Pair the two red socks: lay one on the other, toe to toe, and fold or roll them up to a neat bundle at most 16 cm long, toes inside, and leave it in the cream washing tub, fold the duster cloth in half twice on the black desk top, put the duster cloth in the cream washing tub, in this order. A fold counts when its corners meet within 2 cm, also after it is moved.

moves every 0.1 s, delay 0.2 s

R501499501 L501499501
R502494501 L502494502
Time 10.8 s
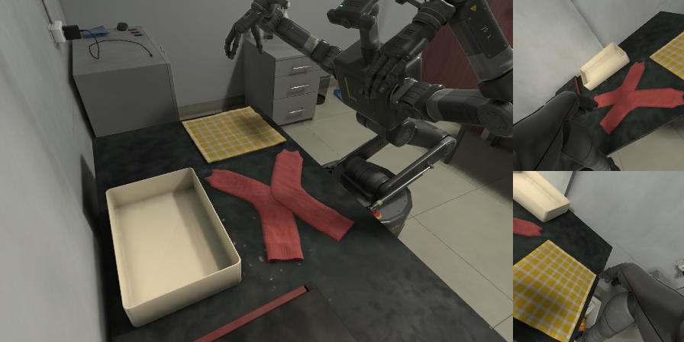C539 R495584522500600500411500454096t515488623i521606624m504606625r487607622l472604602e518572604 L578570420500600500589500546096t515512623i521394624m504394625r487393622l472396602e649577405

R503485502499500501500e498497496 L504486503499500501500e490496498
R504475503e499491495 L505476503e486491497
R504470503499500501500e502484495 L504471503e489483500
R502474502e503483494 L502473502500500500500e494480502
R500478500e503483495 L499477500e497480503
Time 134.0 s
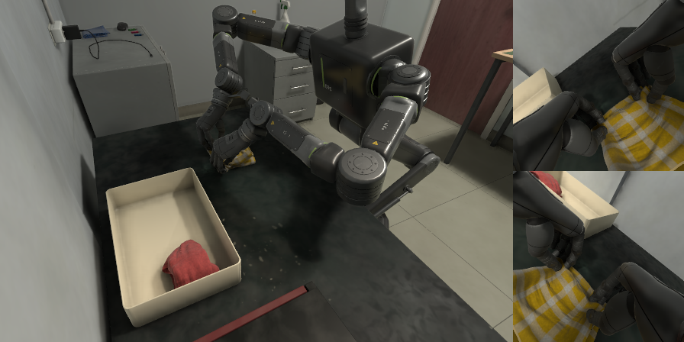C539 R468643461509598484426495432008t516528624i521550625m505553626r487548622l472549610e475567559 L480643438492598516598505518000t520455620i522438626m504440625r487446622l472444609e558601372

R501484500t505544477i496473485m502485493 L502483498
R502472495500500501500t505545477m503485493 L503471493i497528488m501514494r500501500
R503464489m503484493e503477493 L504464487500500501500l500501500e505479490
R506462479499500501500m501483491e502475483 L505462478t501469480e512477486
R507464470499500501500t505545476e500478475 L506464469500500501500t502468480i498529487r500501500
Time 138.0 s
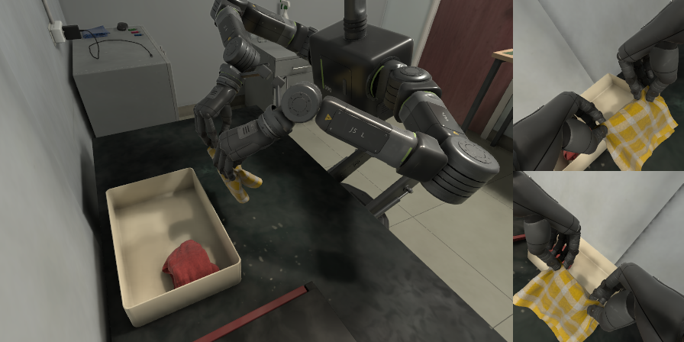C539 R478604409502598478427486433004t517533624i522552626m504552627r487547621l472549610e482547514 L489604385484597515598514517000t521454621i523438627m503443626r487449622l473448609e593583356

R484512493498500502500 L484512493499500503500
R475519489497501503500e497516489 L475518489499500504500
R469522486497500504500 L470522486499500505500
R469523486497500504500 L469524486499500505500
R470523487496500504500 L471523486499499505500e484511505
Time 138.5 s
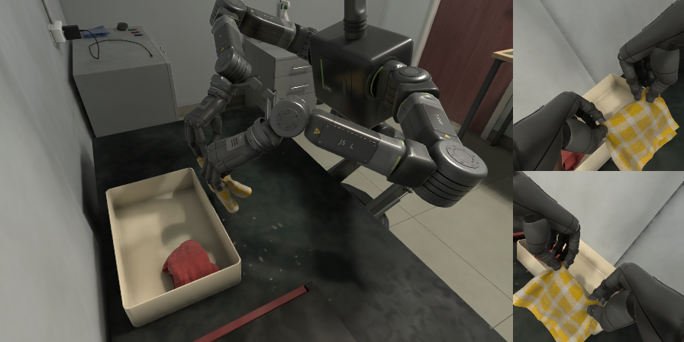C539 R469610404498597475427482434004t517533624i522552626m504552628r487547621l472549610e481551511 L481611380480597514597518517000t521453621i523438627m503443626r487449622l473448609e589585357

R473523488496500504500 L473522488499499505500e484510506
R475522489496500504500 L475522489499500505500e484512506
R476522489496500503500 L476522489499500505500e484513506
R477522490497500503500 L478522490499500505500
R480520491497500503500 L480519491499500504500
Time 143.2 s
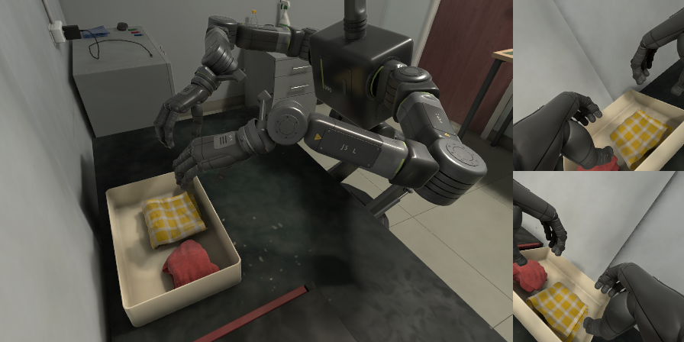C539 R457600404487592464431465437050t515514625i521579625m504580626r488580622l473582609e475566517 L473601371464592511592534517050t515486624i521420625m504420625r487420621l472418609e588584357

R501498501
hold
R501498501 L501498502
R501498501
hold
hold
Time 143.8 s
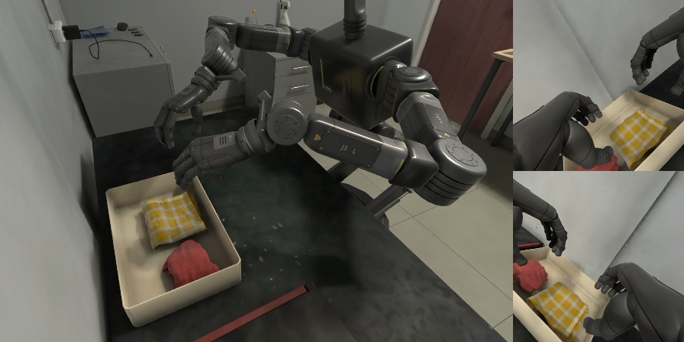C539 R457600404487593464431466437050t515514625i521579625m504580626r488580622l473582609e475566517 L473601371464593512593534516050t515486624i521420625m504420625r487420621l472418609e588584357

R501499501
hold
R499504499501500500500
R495514495503500499500
R489525489505500499500
R485534485506500499500
R484540484506500499500e508517472
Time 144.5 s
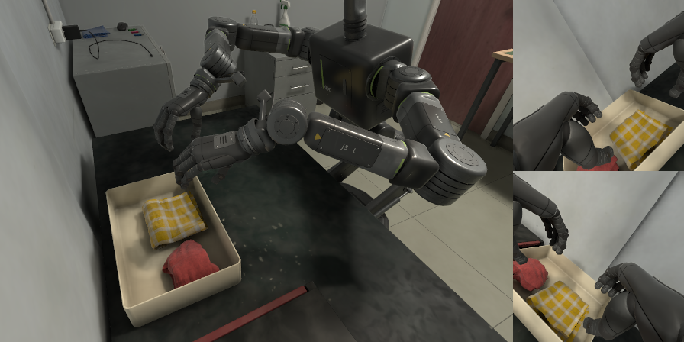C539 R457603403487593466431467436050t515514625i521579625m504580626r488580622l473582609e475567515 L473600371464592512593534516050t515486624i521420625m504420625r487420621l472418609e588584357

R485542485506500499500 L500498502
R489540489505500499500
R495539494
R499535499501500500500
R501530501e503516495
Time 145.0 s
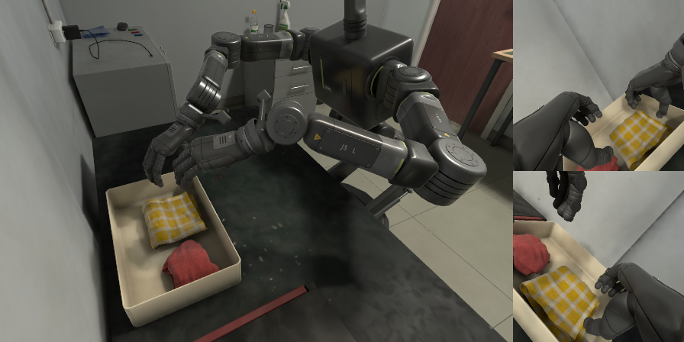C539 R449624395490597477430477432050t515514625i521579625m504580626r488580622l473582609e479577502 L473600371464593512593534517050t515486624i521420625m504420625r487420621l472418609e588584357

R500523502e502511496
R501516501
R501509501
hold
R501502501
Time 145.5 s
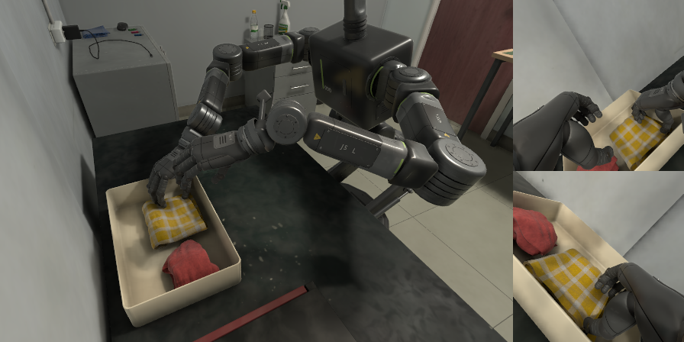C539 R448640394490597478430478432050t515514625i521579625m504580626r488580622l473582609e480585500 L473600371464593512593534516050t515486624i521420625m504420625r487420621l472418609e588584357

hold
hold
R500501502
R499501504t500499500
R499501504
R499499504
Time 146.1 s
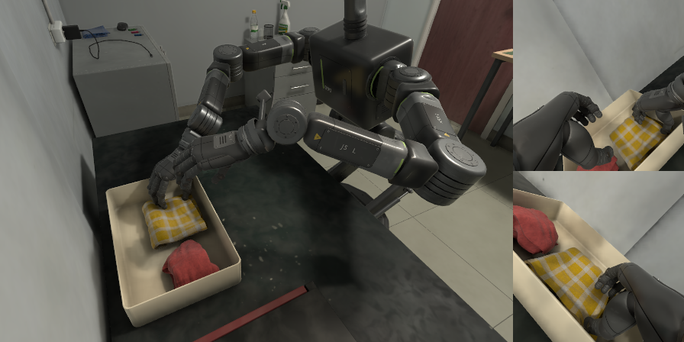C539 R449640394490597478430478432050t515515624i521579625m504580626r488580622l473582609e480585500 L473600371464593512593534516050t515486624i521420625m504420625r487420621l472418609e588584357

R499492504t498498500
R498484503
R498475502t497498500
R500468502t499499500
R502464502499500500500e500481502
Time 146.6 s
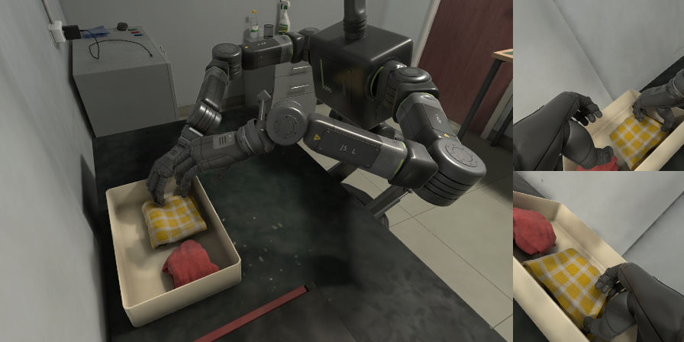C539 R448637395490597478430478432050t515514624i521579625m504580626r488580622l473582609e480584501 L473601371464593512593534516050t515486624i521420625m504420625r487420621l472418609e588584357

R504462504498500500500t501500500e499479505
R508459509496500501500e495481512
R514458513495500501500e493481519
R518458516493500502500e493482523
R519461517493500502500e494485524
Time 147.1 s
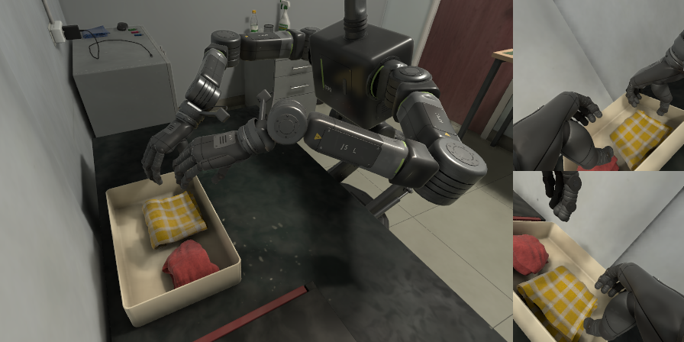C539 R449619397489596475430475433051t515514624i521579625m504580626r488580622l473582609e478574505 L473600371464592512593534517050t515486624i521420625m504420625r487420621l472418609e588584357

R516469515494500501500e496489518
R511479511496500500500e498492512
R506489506498500500500
hold
hold
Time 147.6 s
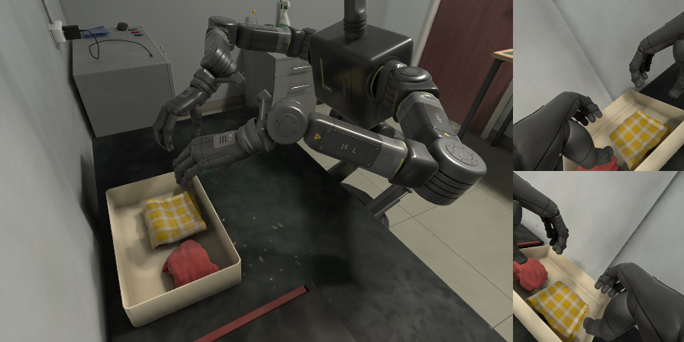C539 R457601404487593465431466436051t515514624i521579625m504580626r488580622l473582609e475566516 L473600371464592512593534516050t515486624i521420625m504420625r487420621l472418609e588584357

hold
hold
hold
hold
hold
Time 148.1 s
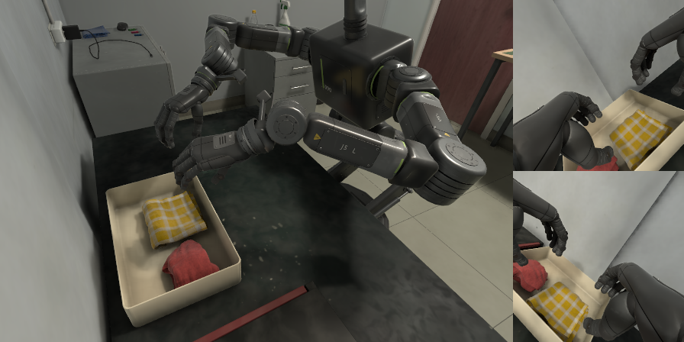C539 R458600404487593465431466437051t515514624i521579625m504580626r488580622l473582609e475565517 L473600371464593512593534516050t515486624i521420625m504420625r487420621l472418609e588584357

hold
hold
hold
hold
hold
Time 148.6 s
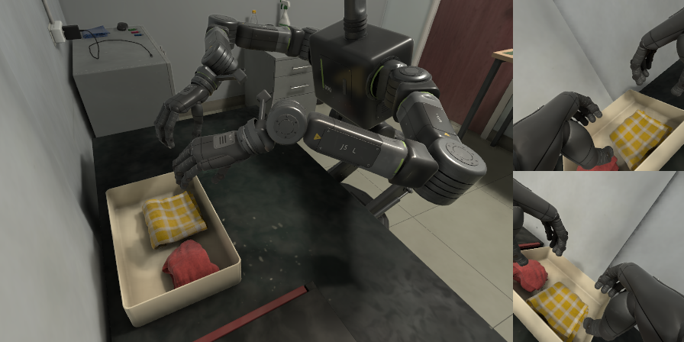C539 R458600404487593465431466437051t515514624i521579625m504580626r488580622l473582609e475565517 L473600371464593512593534516050t515486624i521420625m504420625r487420621l472418609e588584357

done
